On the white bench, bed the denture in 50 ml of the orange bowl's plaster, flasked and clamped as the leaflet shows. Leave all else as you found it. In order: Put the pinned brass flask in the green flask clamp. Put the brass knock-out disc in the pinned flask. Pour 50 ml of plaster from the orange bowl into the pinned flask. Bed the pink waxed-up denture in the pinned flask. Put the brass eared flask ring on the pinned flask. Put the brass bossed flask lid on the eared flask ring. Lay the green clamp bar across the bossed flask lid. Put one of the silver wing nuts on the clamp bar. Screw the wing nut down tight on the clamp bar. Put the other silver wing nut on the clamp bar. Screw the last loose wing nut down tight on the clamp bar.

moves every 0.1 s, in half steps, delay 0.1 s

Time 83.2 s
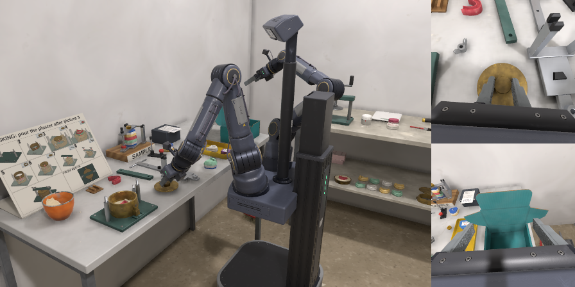C521 R544585713430557542552500586110e622576624 L447658571451577541564500577031e510555588

L477408466501480501500
L470410453501478501500
L462414444500476503500
L459426438500476503500
L456428433500476503500
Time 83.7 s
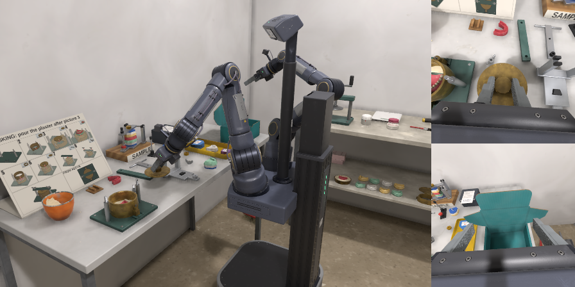C521 R544585713430557542552500586110e622576624 L438636559444577530547500588031e509557601

L453436427501476501500
L451444423500478500500
L451456420499478501500e481496450
L448470417500476503500
L448494420500476503500
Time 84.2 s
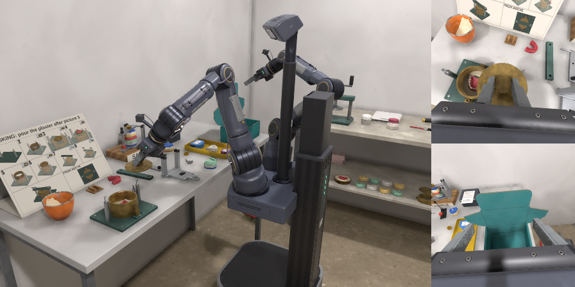C521 R544585713430557542552500586110e622576624 L425624538439577518527500596031e503557590

L453520424499478501500
L463552439499478501500
L475574456500476503500
L488576478501480501500
L497564489500484500500
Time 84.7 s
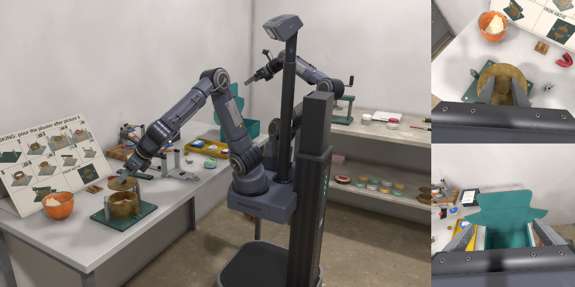C521 R544585713430557542552500586110e622576624 L415638524435576505507499600031e498559575

L503536500
hold
L503498503500500500500
hold
hold
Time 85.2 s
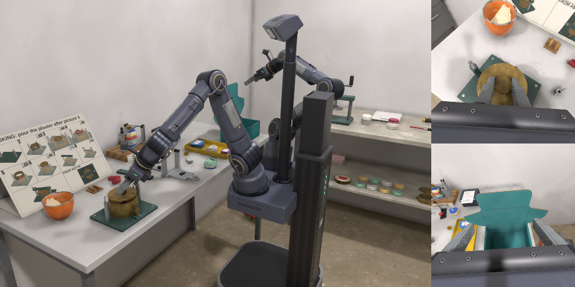C521 R544585713430557542552500586110e622576624 L415644523436577503504500600031e496559574

hold
L504494501
L504502501499500501500
L503514503
L503516503
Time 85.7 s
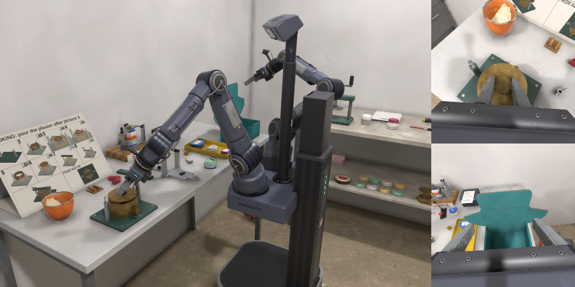C521 R544585713430557542552500586110e622576624 L415645523435576502504500600031e495560574

L503506503500500503500
hold
hold
hold
hold
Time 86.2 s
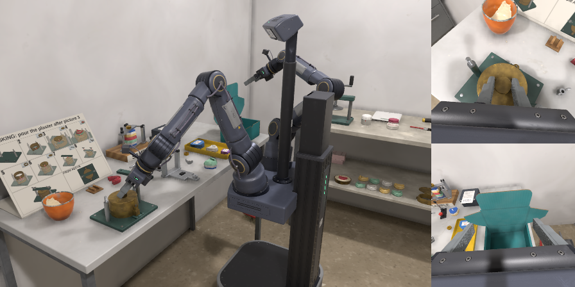C521 R544585713430557542552500586110e622576624 L415647524435576502503500600031e496560573

L503496503
L503494503
hold
hold
L501498501500500500511
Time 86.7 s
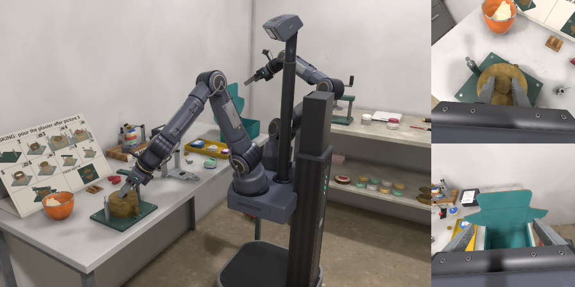C521 R544585713430557542552500586110e622576624 L415647524435576502504500600031e496559573

hold
hold
hold
hold
hold
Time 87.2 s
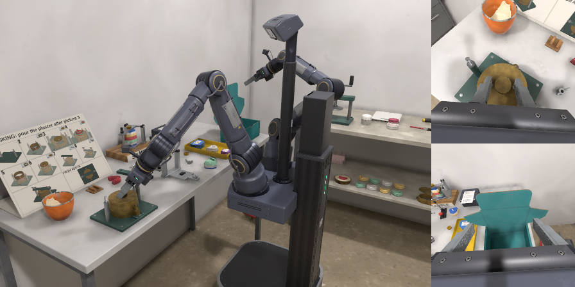C521 R544585713430557542552500586110e622576624 L415647524435576502504500600042e496559573

hold
hold
L514480502
L530460506499502499506e537484515
L539444522500506497500e532486545
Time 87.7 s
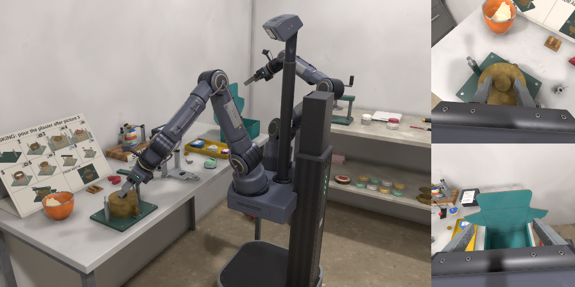C521 R544585713430557542552500586110e622576624 L418643524435576502504500600042e500558574

L539438544500510494500
L529446572500514494500
L516464596498514493500
L504484609498514493500
L497498613500514492500
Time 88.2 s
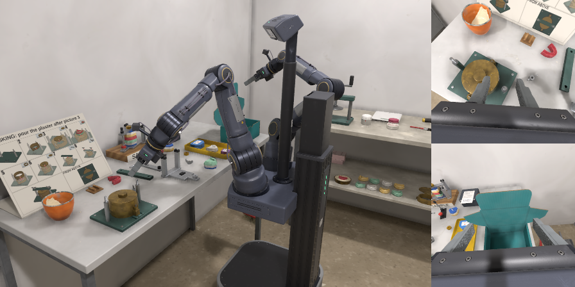C521 R544585713430557542552500586110e622576624 L424632544440579508515501599048e503558598

L492510609501514493500
L487518610500514494500
L482524608500514494500
L482528606498514493500
L481534604498514493500
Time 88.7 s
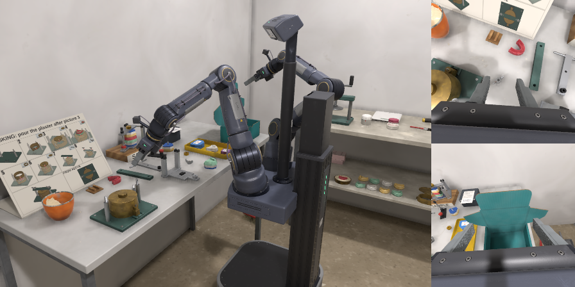C521 R544585713430557542552500586110e622576624 L420637573446583515527500596048e506562614

L479536600500514494500
L476542597500516494500
L476546589497514494500
L478544569498510496500
L482542549500508497500
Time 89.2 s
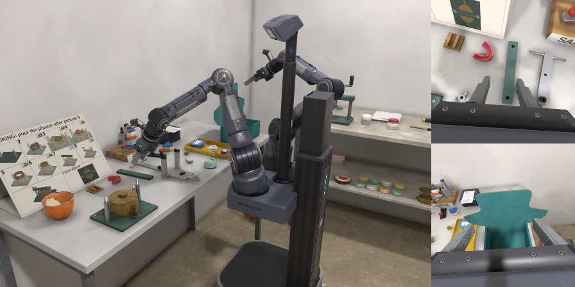C521 R544585713430557542552500586110e622576624 L414648597453586519539500592048e504568622

L491524522501506499500
L499508507
L501498499500500500500
L501498499
hold
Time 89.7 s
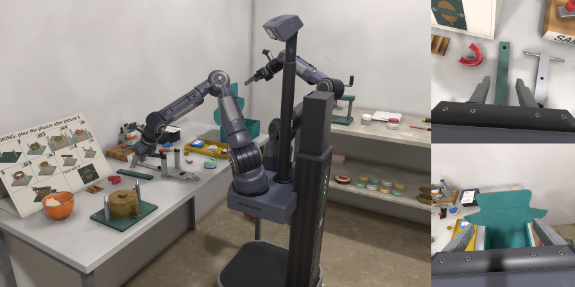C521 R544585713430557542552500586110e622576624 L413652600454587521541500591048e502569623

hold
hold
hold
L501498496
hold
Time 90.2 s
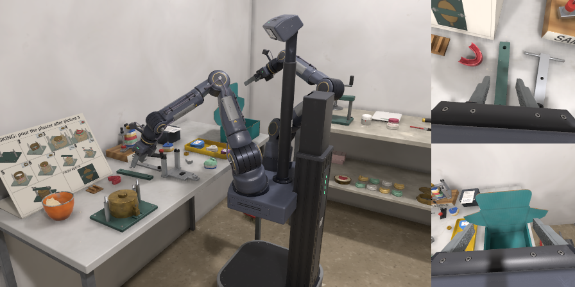C521 R544585713430557542552500586110e622576624 L413652600454587521541500591048e501569623

hold
hold
L496516502
L490534505
L485544505
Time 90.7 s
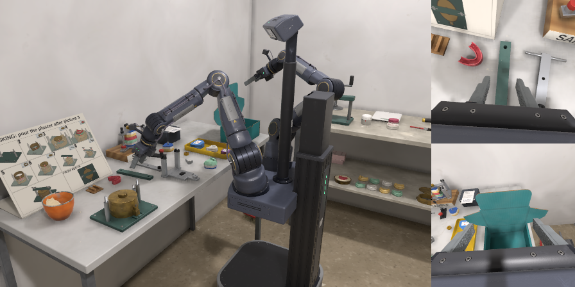C521 R544585713430557542552500586110e622576624 L412655600454587521541500591048e499570623

L483546506
L483540506e469520507
L486532506
L493516505
L497504503
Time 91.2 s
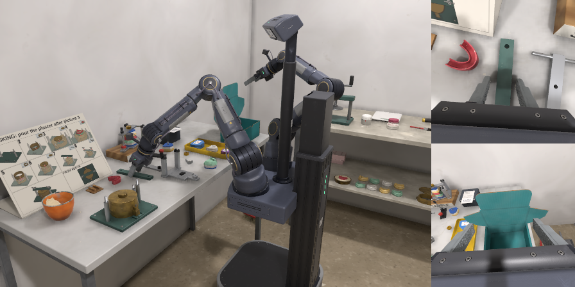C521 R544585713430557542552500586110e622576624 L408665601455587520541500591048e492574624

L500498500
L501498499500500500462
hold
hold
hold
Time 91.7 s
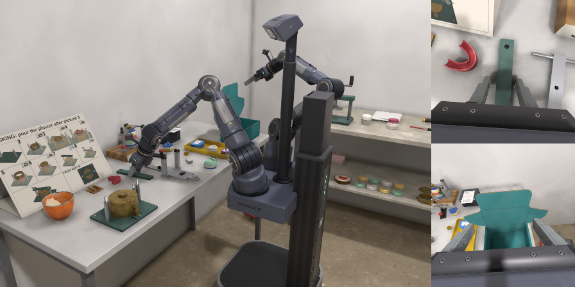C521 R544585713430557542552500586110e622576624 L408665601455587520541500591033e492574624

hold
hold
hold
hold
L501476493499494501500
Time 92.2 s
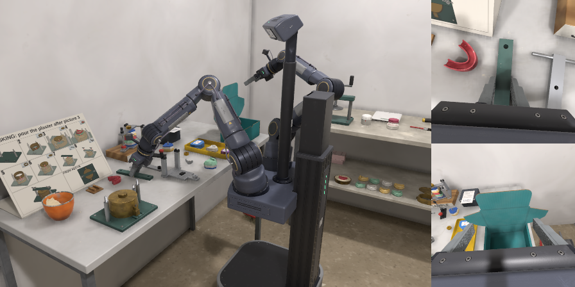C521 R544585713430557542552500586110e622576624 L408665601455587521541500591028e492574624

L501456484499486501500
L504442466500476500500
L506440446500466500500
L505444432501462501500e515504513
L507450428501462501500
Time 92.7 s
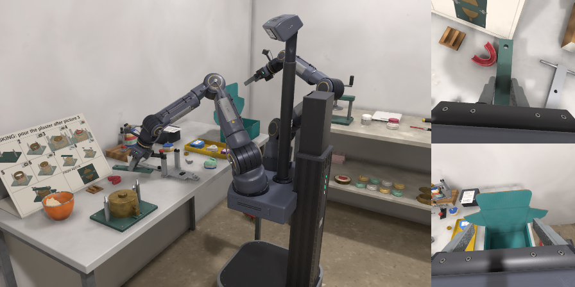C521 R544585713430557542552500586110e622576624 L408652591451587509518500598028e498573626

L508456423500462500500
L508458423500460500500
L509460422500460500500
L509462422499460501500
L509466422499462501500
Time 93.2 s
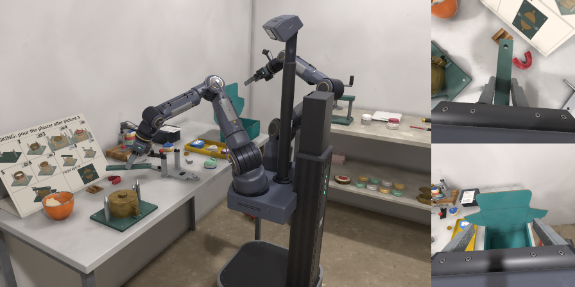C521 R544585713430557542552500586110e622576624 L410642570451587491481500598028e495576628

L509466422500462500500
L510466417500462500500
L510470417500462500500
L510474417500460500500
L512476419499462501500e453524484
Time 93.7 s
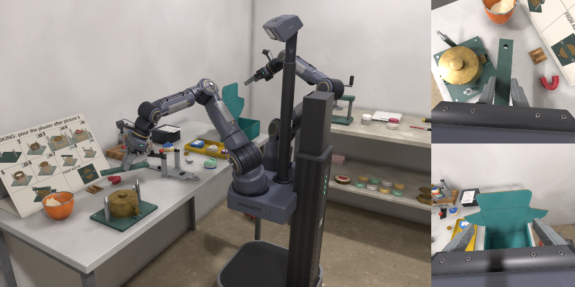C521 R544585713430557542552500586110e622576624 L412634548458587475448500585028e486579625

L513480417499462501500e451524480
L513484417500460500500
L512496416500460500500
L512508422499462501500
L512522443499468501500e443556486
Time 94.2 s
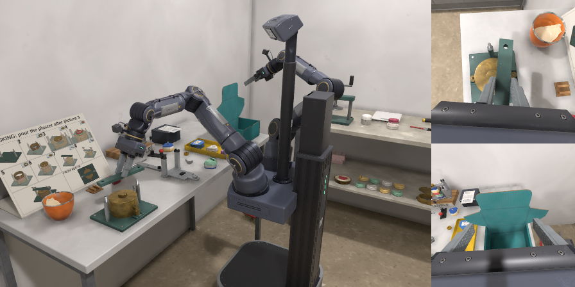C521 R544585713430557542552500586110e622576624 L415633526469587461421500561028e472586617

L509530470500476500500e435590503
L504522487500486500500e454574506
hold
hold
hold
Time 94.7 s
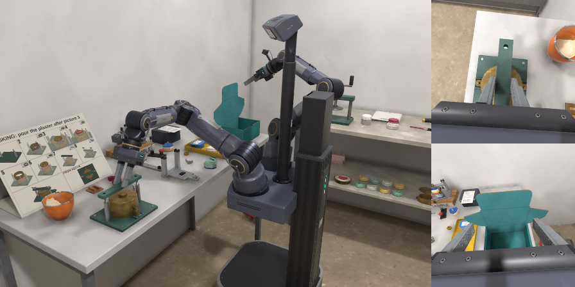C521 R544585713430557542552500586110e622576624 L416638522474587458414499552028e463599617

hold
hold
L504496501
hold
L503494503
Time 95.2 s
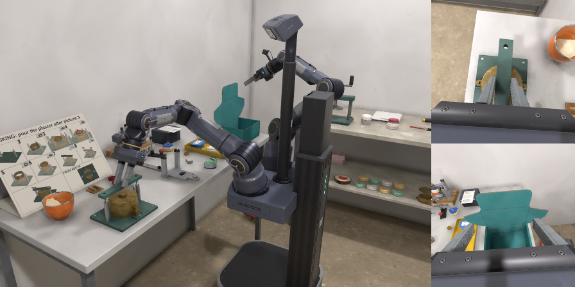C521 R544585713430557542552500586110e622576624 L416638522474587458415499552028e463599617

hold
hold
hold
L503508500497500500500
L503520500
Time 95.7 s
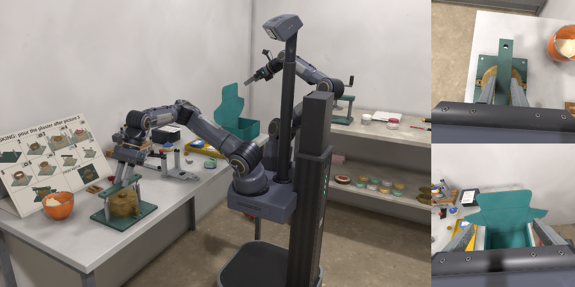C521 R544585713430557542552500586110e622576624 L416638522474587457415500552028e463599618

L503528500497500500500
L503526500
L501514501
hold
hold
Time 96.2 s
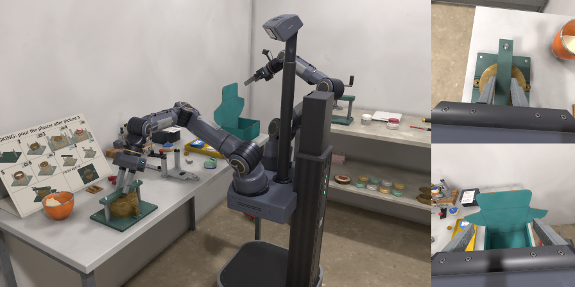C521 R544585713430557542552500586110e622576624 L416644522474586456415500552028e463601619

L501502501500500500512
hold
hold
hold
L503500500
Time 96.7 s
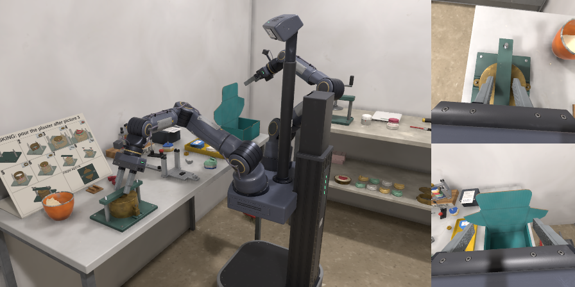C521 R544585713430557542552500586110e622576624 L416644522474586457415500552040e463601619

hold
hold
hold
L508480510
L514462521500504500496
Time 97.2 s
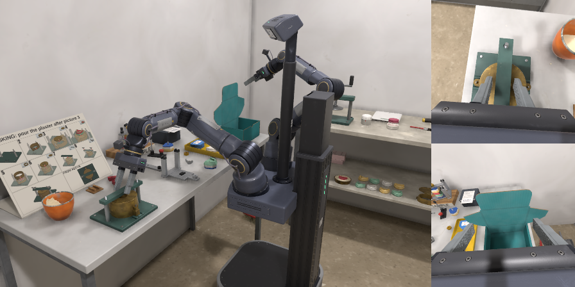C521 R544585713430557542552500586110e622576624 L417643523474586456415501552040e463601620

L522456541503514500500e531474526
L531460561506524497500
L539468576504530496500
L545474587505534494500
L547480594505536494500e575472552
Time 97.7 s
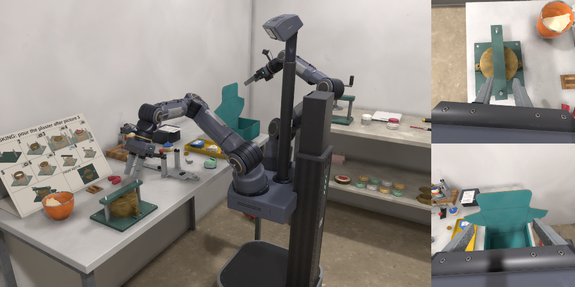C521 R544585713430557542552500586110e622576624 L425634540468588466428501569036e477592630

L545482596505536494500e576480550
L547486597505536494500e579484547
L547490597507536493500
L548492596505536491500
L547494594504534493500
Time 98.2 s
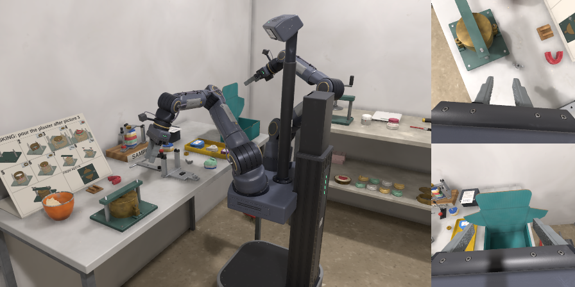C521 R544585713430557542552500586110e622576624 L437630565464591481454500589036e498587642

L548496598502536491500
L548500596502536491500
L548502593502536491500
L547504594502536491500e580514525
L547506594502534491500e576520521
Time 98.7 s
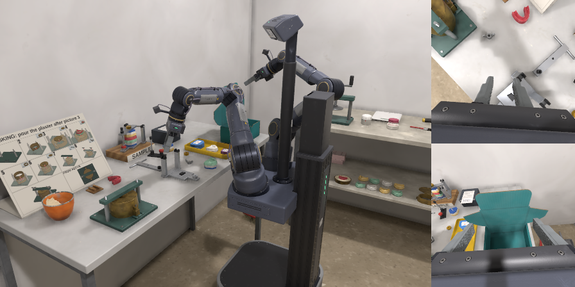C521 R544585713430557542552500586110e622576624 L450630591466594495486501599036e521589650

L545510596502534491500
L545516593501536493500
L545520593500536492500
L542526590500536492500
L541534589500536492500
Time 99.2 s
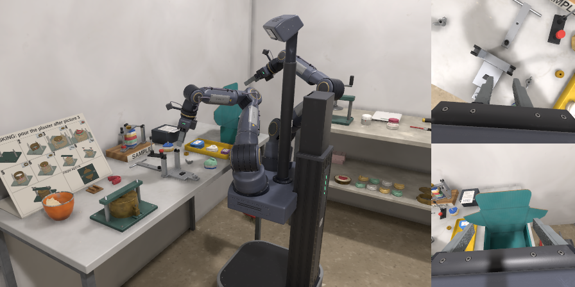C521 R544585713430557542552500586110e622576624 L462635616473596504519501598036e542595653

L535548581500534492500e550532508
L530560571498534493500
L518562549500530494500
L507552525500522494500
L500530508500512497500
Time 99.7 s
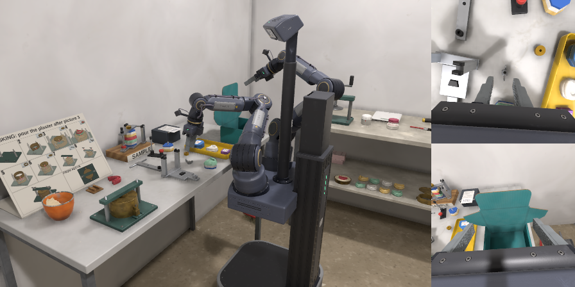C521 R544585713430557542552500586110e622576624 L468650632481598509545500589036e551602655

hold
L500500497
hold
L499502499
L497518500
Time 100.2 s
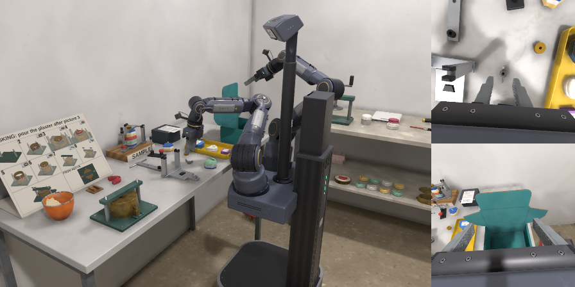C521 R544585713430557542552500586110e622576624 L468651633481598510547500588036e551602655

L497536500
L494548500e491524513
L493552499e489526515
L493548502e489524512
L494538503e493518507
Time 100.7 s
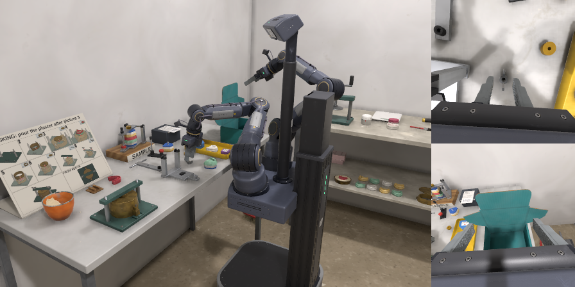C521 R544585713430557542552500586110e622576624 L466663633482598510547500588036e549608658

L496520502e492510503
L499506499e497502500
hold
L501498499501500499472
hold
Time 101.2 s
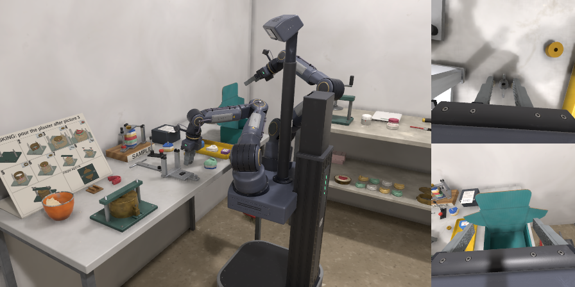C521 R544585713430557542552500586110e622576624 L466666633482598510547500588036e548609658

hold
hold
hold
hold
hold
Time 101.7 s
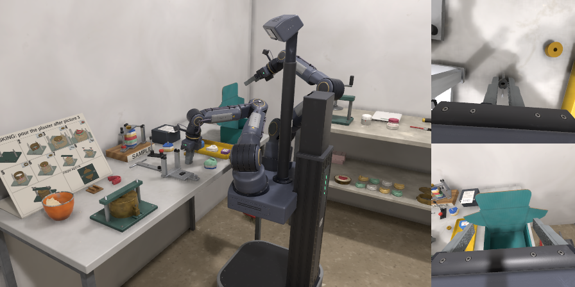C521 R544585713430557542552500586110e622576624 L466666633482598510547500588017e548608658

hold
hold
hold
hold
hold
